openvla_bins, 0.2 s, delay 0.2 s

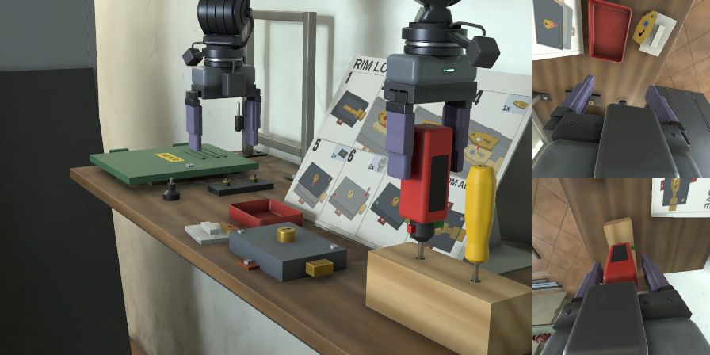R 181 -16 871, -1 97 23, 84 -11 52, 70. L -70 -62 1277, -1 97 23, -86 11 -49, 94. Base. Camera 367, 1 -97 -23

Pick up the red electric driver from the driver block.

128 130 129 128 128 128 190 128 128 128 128 128 128 255 128 128 128
